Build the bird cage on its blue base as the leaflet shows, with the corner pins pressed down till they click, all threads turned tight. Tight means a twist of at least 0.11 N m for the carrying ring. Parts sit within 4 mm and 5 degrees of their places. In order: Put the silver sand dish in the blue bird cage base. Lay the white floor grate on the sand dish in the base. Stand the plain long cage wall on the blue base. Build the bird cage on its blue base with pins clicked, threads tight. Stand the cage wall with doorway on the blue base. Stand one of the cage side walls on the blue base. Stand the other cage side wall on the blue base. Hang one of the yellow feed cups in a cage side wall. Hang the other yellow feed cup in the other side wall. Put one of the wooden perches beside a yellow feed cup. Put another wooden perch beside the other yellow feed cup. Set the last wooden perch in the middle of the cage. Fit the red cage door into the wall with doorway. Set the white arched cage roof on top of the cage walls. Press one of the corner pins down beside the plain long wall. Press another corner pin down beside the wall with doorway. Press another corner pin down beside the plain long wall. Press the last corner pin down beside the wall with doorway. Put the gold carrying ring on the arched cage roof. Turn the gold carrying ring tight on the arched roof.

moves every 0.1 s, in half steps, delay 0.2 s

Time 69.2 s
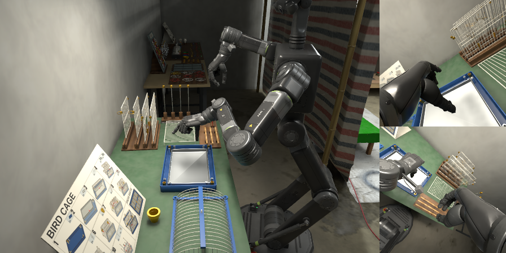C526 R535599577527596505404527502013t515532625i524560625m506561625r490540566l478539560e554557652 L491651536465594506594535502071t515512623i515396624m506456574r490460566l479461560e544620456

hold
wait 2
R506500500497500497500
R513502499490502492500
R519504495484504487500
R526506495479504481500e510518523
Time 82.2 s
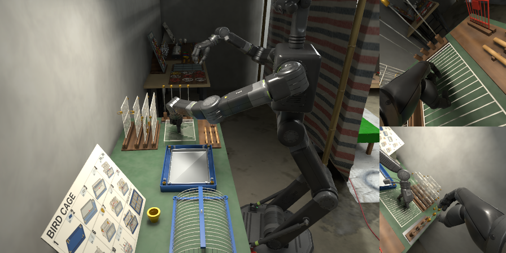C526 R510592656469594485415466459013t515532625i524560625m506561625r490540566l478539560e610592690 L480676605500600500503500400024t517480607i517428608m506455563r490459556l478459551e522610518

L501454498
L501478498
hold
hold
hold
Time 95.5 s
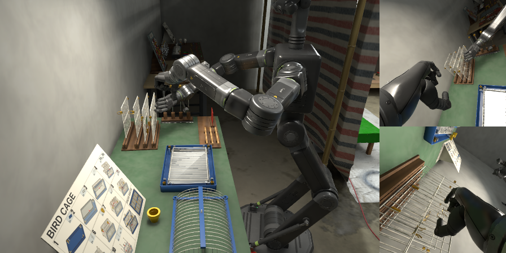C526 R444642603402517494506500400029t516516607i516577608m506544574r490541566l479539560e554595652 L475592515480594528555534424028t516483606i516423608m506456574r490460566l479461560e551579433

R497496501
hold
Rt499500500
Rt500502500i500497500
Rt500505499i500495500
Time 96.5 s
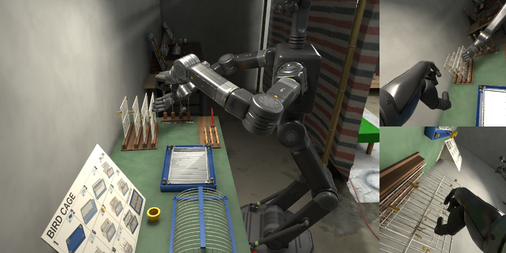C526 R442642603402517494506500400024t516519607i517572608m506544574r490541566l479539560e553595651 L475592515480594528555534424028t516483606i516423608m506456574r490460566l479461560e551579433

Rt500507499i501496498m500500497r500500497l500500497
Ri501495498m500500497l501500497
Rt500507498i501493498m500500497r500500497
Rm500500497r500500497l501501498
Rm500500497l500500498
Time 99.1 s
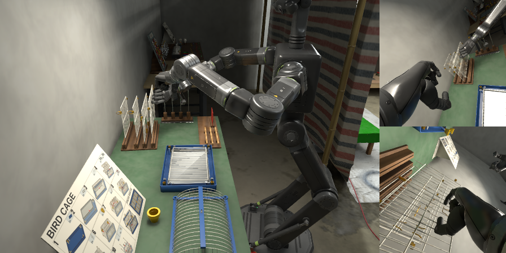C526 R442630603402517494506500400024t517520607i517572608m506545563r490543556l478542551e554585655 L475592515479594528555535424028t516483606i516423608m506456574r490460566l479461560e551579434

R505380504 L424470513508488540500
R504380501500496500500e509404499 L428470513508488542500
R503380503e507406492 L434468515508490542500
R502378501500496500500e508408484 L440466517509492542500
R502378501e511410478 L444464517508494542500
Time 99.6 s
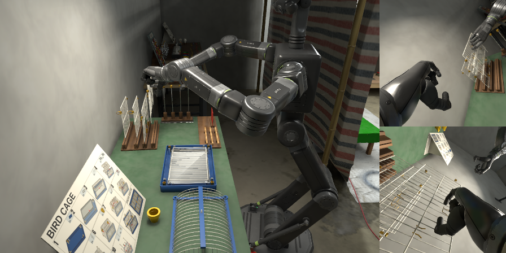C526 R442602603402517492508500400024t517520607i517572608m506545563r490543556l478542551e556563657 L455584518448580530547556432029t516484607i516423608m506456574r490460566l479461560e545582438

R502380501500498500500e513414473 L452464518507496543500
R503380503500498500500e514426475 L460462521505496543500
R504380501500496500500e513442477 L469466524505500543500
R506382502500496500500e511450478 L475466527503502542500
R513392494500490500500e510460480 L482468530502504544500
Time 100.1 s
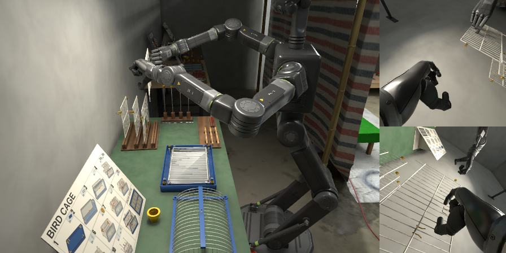C526 R442572603402518489511501401024t517520607i517572608m506545563r490543556l478542551e559544652 L441575522423555532527573437029t516484607i516423608m506456574r490460566l479461560e540587443

R525410486500484500500e508474490 L488470532502506544500
R544446481498474499500e510494508 L496476537501510541500
R561478481497466501500e511504521 L503478537499512540500
R572494481497460501500 L509482542497514540500
R575496484499458502500 L515486544497514540500
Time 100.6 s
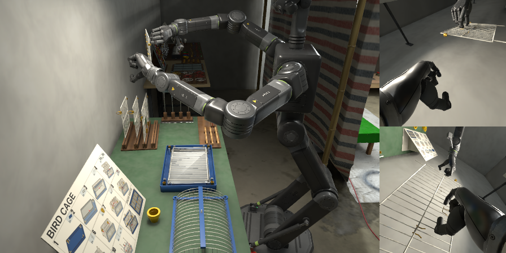C526 R448552599405518476525500403024t517520607i517572608m506545563r490543556l478542551e563538652 L436568530410524537496579438029t516484607i516423608m506456574r490460566l479461560e535587447

R575498484500458500500 L521494547496516537500
R576498482500458500500 L525500546494518536500
R574498481500458500500 L531504548494520536500
R574498481498458499500 L537512549493522536500
R573500483498458499500 L543522551490524532500
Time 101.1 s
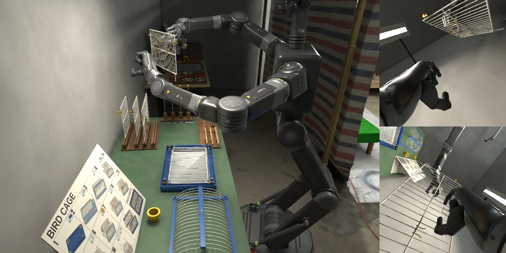C526 R466552593419517445556500417024t517520607i517572608m506545562r490543556l478542551e566539657 L440565541413496549463570439029t516484607i516423608m506456574r490460566l479461560e531587453

R573502483498458499500e496504499 L547526550488526530500
R573504483500460500500 L550532549488528530500
R572508481500458500500 L552536548488528530500
R570524480500458500500 L552544544487530527500
R567542481498460499500 L554548542485530527500
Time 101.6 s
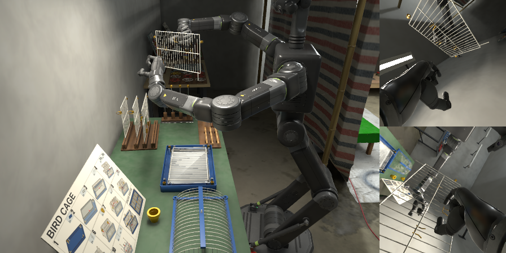C526 R484553588442518420581500441024t517520607i517572608m506545562r490543556l478542551e565540658 L451571554429479567433550445029t516484607i516423608m506456574r490460566l479461560e527588458

R558568484497466501500 L555552541484530524500
R547590488498470499500e479540498 L558556538482532523500
R531606493500478500500e476544495 L558562533481532521500
R517612496500488500500e477550498 L558566529480532518500
R510614497500494500500e480554501 L558568522481532516500
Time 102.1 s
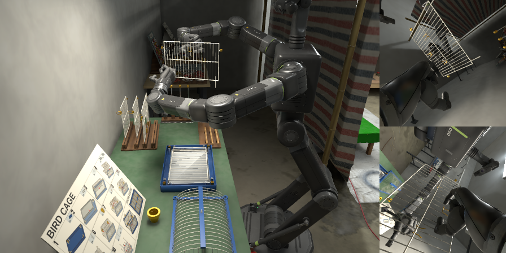C526 R499568583468517407595499468024t517520607i517572608m506545562r490543556l478542551e561549659 L466584564454476586412527461029t516484607i516423608m506456574r490460566l479461560e524589465

R506616500500496500500e476556495 L559570519481534516500
R504614501500496500500 L558572516479534515500
R502616501 L558574512477534515500
R502616501502498501500 L555574506476534512500e485496533
R502614501502498501500 L554572499477534510500e484496535
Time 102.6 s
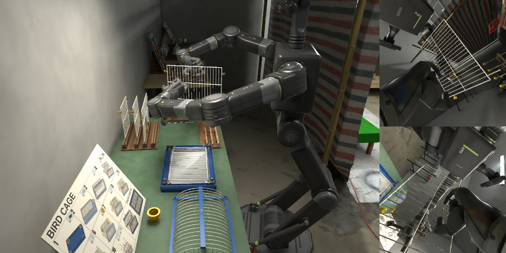C526 R500597583473517405596499473024t517520607i517572608m506545562r490543556l478542551e556563658 L481603569483487598402510484029t516484607i516423608m506456574r490460566l479461560e521590471

R504612501500496500500 L552572494476534508500
R504606501 L551572490476534508500
R504568501 L549572489476534508500
R503528499 L549568491476532508500
R503500499502500501500 L534544494483520504500
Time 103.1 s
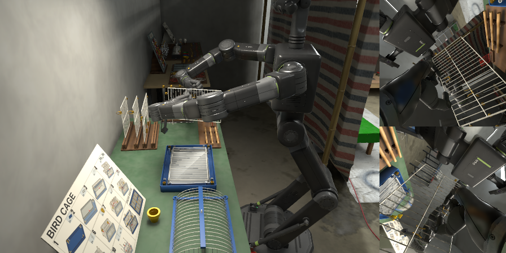C526 R500625583476516404597499475024t517520607i517572608m506545562r490543556l478542551e552580654 L494622568512506599401501512029t516484607i516423608m506456574r490460566l479461560e518590479

hold
hold
hold
hold
hold
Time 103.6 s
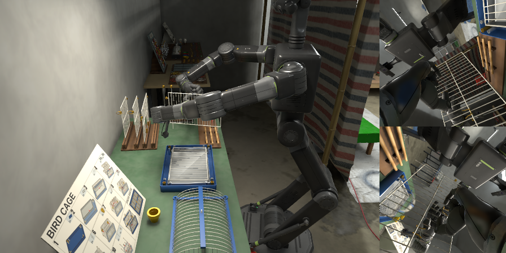C526 R500627583476517405597499475024t517520607i517572608m506545562r490543556l478542551e552580653 L500630567523516596403500524029t516484607i516423608m506456574r490460566l479461560e517591481

hold
L513496537500502500500
L522496571
L525498580e489504551
L520498566502500501500e492502542
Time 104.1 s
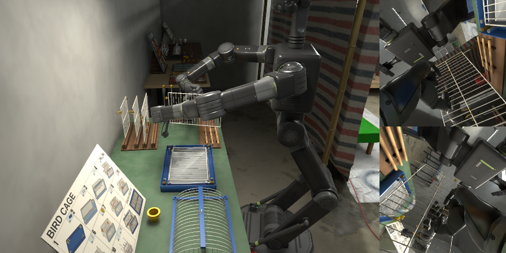C526 R500627582476517405597499475024t517520607i517572608m506545562r490543556l478542551e552580653 L500630569524516596403500524029t516484607i516423608m506456574r490460566l479461560e517591482

L514498546
L511498532
R503498499 L507498516500500500500
hold
Rt499505498i500494498 Li499499500
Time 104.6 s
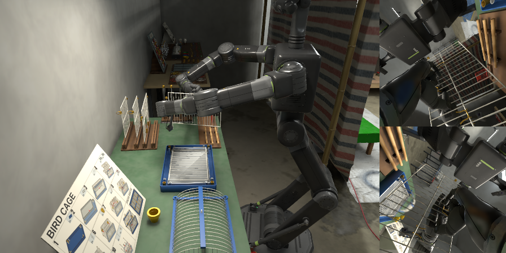C526 R500627583476517405597499475024t517520607i517572608m506545562r490543556l478542551e552580653 L504630584525515596403500525029t516483607i516423608m506456574r490460566l479461560e515592492

L504496501t500498500i500503500
Lt500495500i500505500
hold
Rm500500501r500500501 Lt500495500i501505500
Lt500501500i501505500
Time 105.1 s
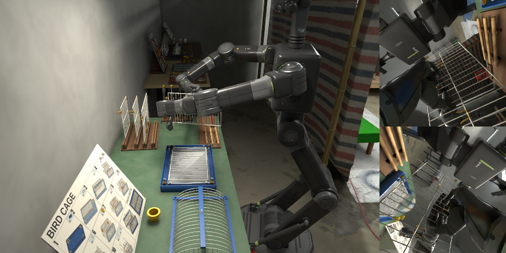C526 R500627583476517405597499475024t517520607i517572608m506545562r490543556l478542551e552580653 L505630585525515596403500525024t517481607i516427608m506456574r490460566l479461560e515592492

Lt499500499i500502499
Lt499497499i500504498m500500498r500499498l500500498
L502498501t500493499i501505498m500500497r500500497
Lm500500497l501500497
Li501506498m500500497r500500497
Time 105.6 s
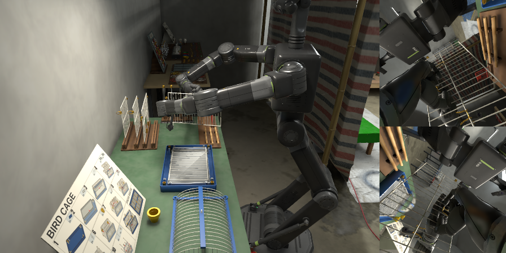C526 R500627583476517405597499475024t517520607i517572608m506545563r490542557l478542551e552580653 L505630585524515596403500525023t517481607i517428608m506456573r490460565l479461559e515592492

Lm500500497r500500497l501499498
Rt500506498i501493498m500500499r500501499 Lm500500497l500500498
Lm500500497r500500497l500500498
hold
Lt500495498m500500497r500499497l500499498
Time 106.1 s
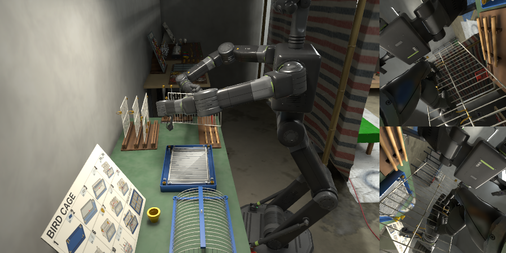C526 R500627583475517405597499475024t517520607i517572608m506545563r490543556l478542551e552580653 L504630585524515596403500525023t517480607i517428608m506456568r491460560l479460554e515592492

hold
Rt500503499i501496499 Lm500500497r499499498l500499498
Rt499500500i500499500
Rt500499500i500501500
Rt499498500i499502500 Lm500499499r500498499l500499499
Rt498497500i500503500
Rt499496500i500503500
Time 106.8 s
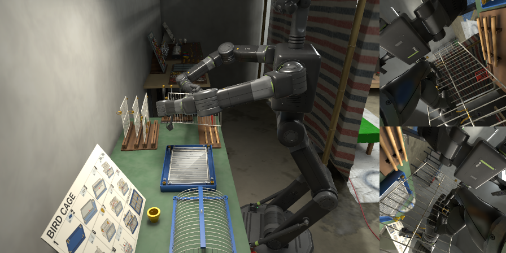C526 R500627583476517405597499475024t517520607i517572608m506545562r490543556l478542551e552580653 L504630585524515596403500525023t517480607i517428608m506456564r490459557l478459552e515592492

Ri500502500
Rt500497501
R505498508
R509498527
R516498553t500499500i499501500m500500501r500500501
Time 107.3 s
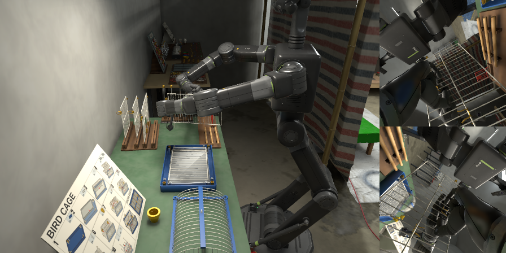C526 R500627583475517405597499475029t516516607i516576608m506545562r490543556l478542551e552580654 L505630585525515596403500525024t518480607i517428608m506455563r490457556l478458551e515592492

R523498580t500501499m500499504r500498503l500499501
R528498599t500502499i500501500m500499506r500499503l500498505e535508548
R530498610m500500506r500497504l500499504e537514549
R526498594m500500506r500497504l500499503e529508535
R515498551m500500506r500497504l501500502e513506516
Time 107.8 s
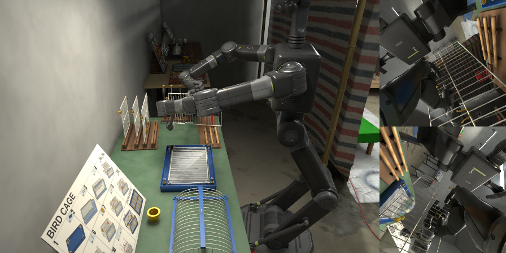C526 R505627603475517405597500475029t516517607i516577608m506544568r490541560l478540555e560580664 L505630585525515596403500525023t518480607i517428608m506455563r490457556l478458551e515592492

Rr500500502
Rr500500502l501500502
Rl500500502
Rr500500502
Rl500500502
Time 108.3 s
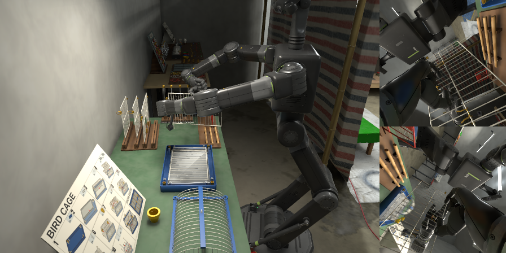C526 R507627609476517405597499475028t516517607i516577608m506544574r490539564l479540558e562581666 L505630585525515596403500525023t518480607i517428608m506455563r490457556l478458551e515592492

Rr500501501
Rr500501501
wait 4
R501496496 Lt498495498
hold
hold
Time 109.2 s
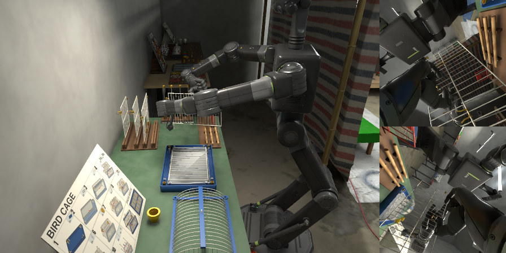C526 R507627610476517405597499475028t516517607i516577608m506544574r490540566l479540560e562581666 L505630585525515596403500525023t518480607i517428608m506455563r490457556l478458551e515592492

hold
R525480518503516499500 L493486478500484500500
R546462535503532497500 L484474457500468500500
R560448549506540496500 L481466443500458500500
R559448547505540493500 L483466444500458500500e531474398
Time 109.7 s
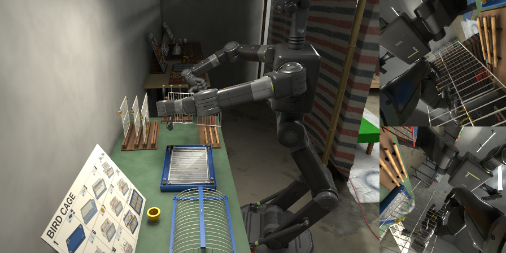C526 R509625611470518406595499469028t516517607i516577608m506544574r490540566l479540560e570576674 L503629583519515597402501519023t517480607i517428608m506455563r490457556l478458551e516591484

R547452550505540493500e617480564 L479468445498458499500
R531456553504540495500 L476470446498458499500
R512462558506540496500 L477474448498458499500
R498464559506540496500 L477474448500458500500
R487466561504540495500 L479476449499460502500
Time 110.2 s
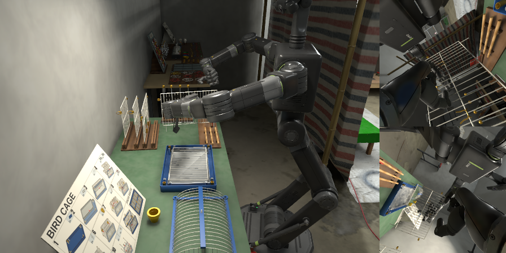C526 R519614625440524423578497438028t516517607i516577608m506544574r490540566l479540560e598570689 L496622570483517597402501482023t517480607i517428608m506455563r490457556l478458551e525585461

R480468563504540495500 L479478449499460502500
R475468565506542496500 L479482449499458502500
R470470566507542494500 L477488448500458500500
R470470568507542494500 L477494448500458500500
R468470567504540495500 L476498450500458500500
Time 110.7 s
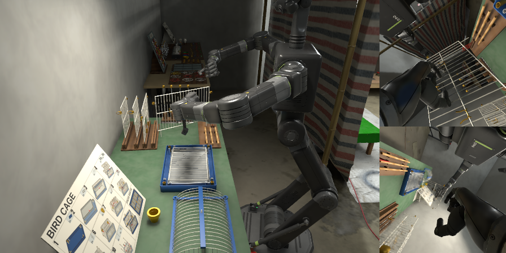C526 R513607642419530450552498415028t516517607i516577608m506544574r490540566l479540560e612569692 L489617557449517585414500449023t517480607i517428608m506455563r490457556l478458551e537583445

R468470565504540495500 L478502451500458500500
R470472561506538496500 L478504453499458502500
R480480540505526498500 L476510452497458501500
R494490517502512501500 L475514454498460499500
L478518457500464500500
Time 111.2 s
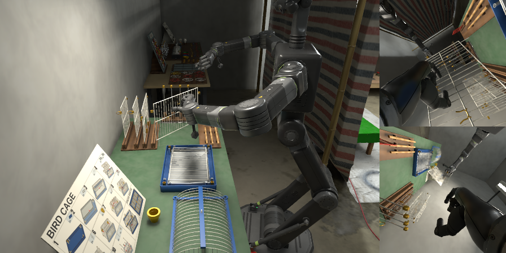C526 R505600659409536480522500402028t516517607i516577608m506544574r490540566l479540560e618567692 L482618544423517561438499421023t516480607i517428608m506455563r490457556l478458551e548585436

L482516463500468500500
L483516468499470502500
L482516469499472502500
R501498498 L484516470500472500500
L483514468500470500500
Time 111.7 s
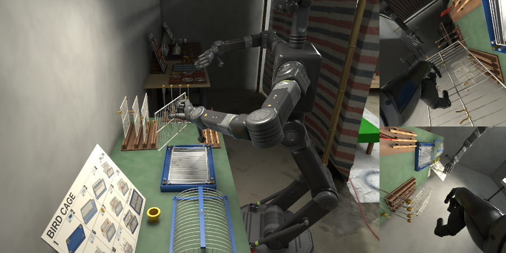C526 R505600660408535483519500402028t516517607i516577608m506544574r490540566l479540560e618568692 L476622535409518538461498408023t517480607i517428608m506455563r490457556l478458551e554592433

L478518462499466502500
L474526458499462502500
L477540461499466502500
L482548469500472500500
L489534483500484500500
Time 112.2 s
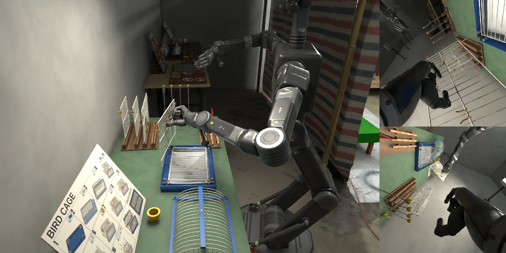C526 R505600660408535482519500402028t516517607i516577608m506544574r490540566l479540560e618568692 L470628524402518509490498401023t516480607i517428608m506455563r490457556l478458551e565614437

L496512494
hold
L502498501
hold
hold
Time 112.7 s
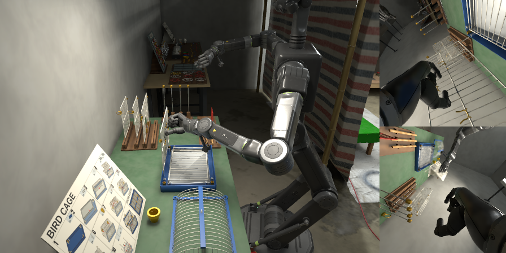C526 R504600660408535482519500402028t516517607i516577608m506544574r490540566l479540560e618568692 L468634521402518500500497400023t516480607i517428608m506455563r490457556l478458551e568620440

hold
hold
hold
R500500500 L499498497
hold
L499500497
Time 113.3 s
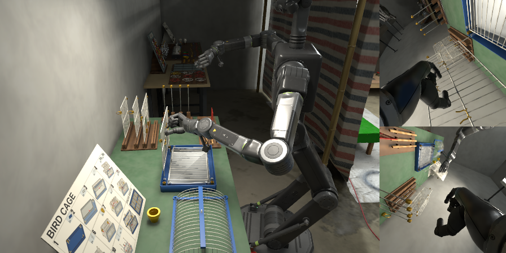C526 R505600660408535482519500402028t516517607i516577608m506544574r490540566l479540560e618568692 L468634521402518500499498400023t516480607i517428608m506455563r490457556l478458551e568620440

hold
hold
hold
L502508501502498501500
L502520501503498499500
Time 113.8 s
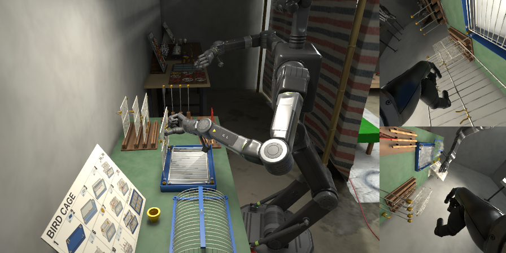C526 R504600660408535482519500402028t516517607i516577608m506544574r490540566l479540560e618568692 L468635520402518500499498400023t516480607i517428608m506455563r490457556l478458551e567620440

L502526501
L503524499
L503514499502500501500
hold
hold
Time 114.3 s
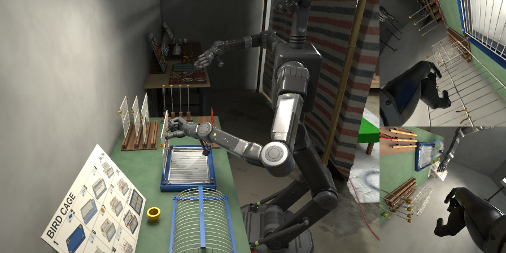C526 R504600660408535482519500402028t516517607i516577608m506544574r490540566l479540560e618568692 L468640521402518500500499400023t516480607i517428608m506455563r490457556l478458551e570624442

L500510500
L500522500
L501530498
L501526498
L501516498
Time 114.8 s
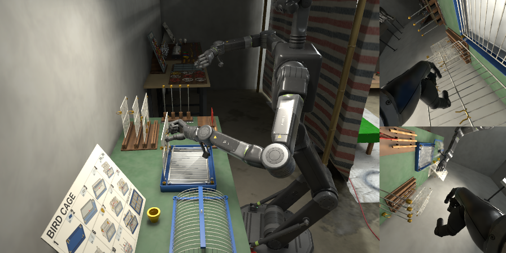C526 R504600660408535482519500402028t516517607i516577608m506544574r490540566l479540560e618568692 L468644521402518500500499400023t516480607i517428608m506455563r490457556l478458551e571627443

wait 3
L500500500t500497499i500503499
Lt501500500i500501500
Lt500501500i500499500
Lt500502500i500498500
Lt500503500i500497500
Lt499503500i499496500m500501502r500501502l500501501
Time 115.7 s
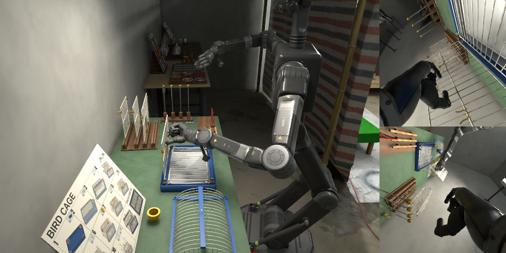C526 R505600660408535482519500402028t516517607i516577608m506544574r490540566l479540560e618568692 L468646521402518500500499400024t516481607i517428608m506455563r490457556l478458551e572628444

Lt500501500m500501506r500500504l501502503
Lr500501504l500501502
L511498500m500500505r500500503l500500502
L529498498l500500502
L554500499m500500503r500500502
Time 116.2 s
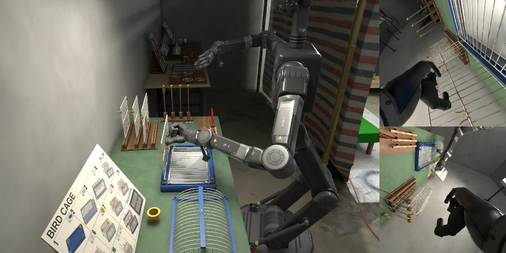C526 R504600660408535482519500402028t516517607i516577608m506544574r490540566l479540560e618568692 L468646521402518500500499400028t516483607i516424608m506456568r490458559l478460553e572628444

R501498498 L579498501m500500503
L575478512501504503500t500500499m500500503r500500502l500500502
L544444530506512507500m500500502r500500502
L506416545512520509500
L484408554513526510500m500500501r500500502l500500502
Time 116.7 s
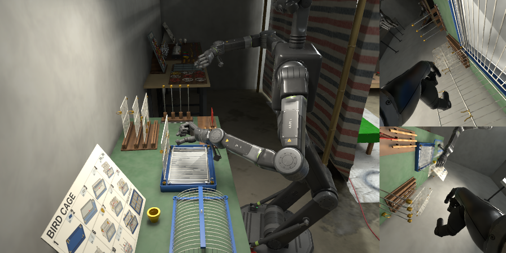C526 R505600660408535482519500402028t516517607i516577608m506544574r490540566l479540560e618568692 L483643522402517502498500400028t517483607i516423608m506456573r490458562l478460556e582628441

L473402558513530511500
L471400558511532511500r500501501
L477406549508532507500r500501501
L481418538504532506500l501501501
L483430528502530505500r500501501
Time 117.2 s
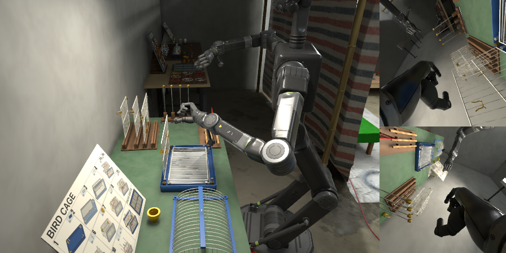C526 R504600660408535483519500402028t516517607i516577608m506544574r490540566l479540560e618568692 L479619537404507526475509404028t517483606i516423608m506456574r490459565l478460559e562614438

L484436519501528503500
L484446507497524501500
L486452499496522500500
L484454492494524500500e477430498
L479452472487526495500e486432497
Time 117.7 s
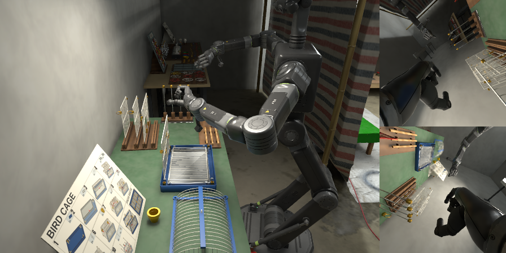C526 R504600660408535483519500402028t516517607i516577608m506544574r490540566l479540560e618568692 L475604543412505547454508412028t517483606i516423608m506456574r490460566l479461559e550592436

L473458449478526489500e493438497
L472470416474520484500e509442488
L476490396474512477500
L482510386477504476500
L489524391481500478500
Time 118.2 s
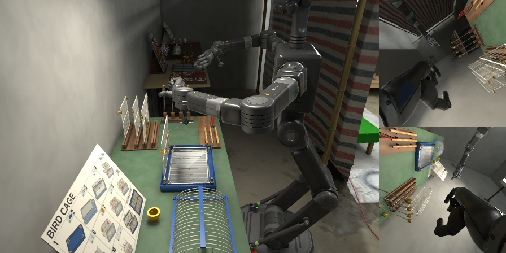C526 R504600660408535482519500402028t516517607i516577608m506544574r490540566l479540560e618568692 L469595532424519561437501422028t516483606i516423608m506456574r490460566l479461559e550577434

L495522425487498484500
L499508470
hold
hold
hold
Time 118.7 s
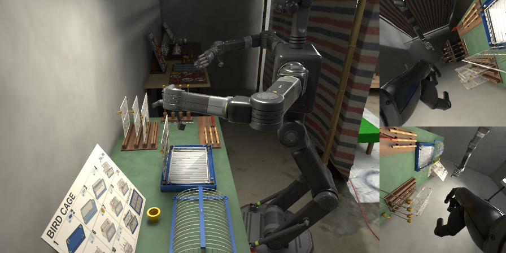C526 R504600660408535482519500402028t516517607i516577608m506544574r490540566l479540560e618568692 L467600514427536559437500422028t516483606i516423608m506456574r490460566l479461559e553576432

hold
hold
hold
B501506500
B504518500
B507532499
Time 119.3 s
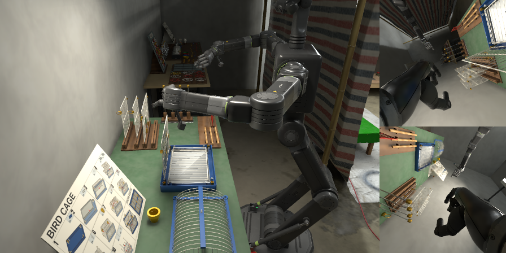C526 R504600660408535482519500402028t516517607i516577608m506544574r490540566l479540560e618568692 L467600514427536558437499422028t516483606i516423608m506456574r490460566l479461559e553576431

B509543499
B511550499
B512554499
B512553499
B510548499
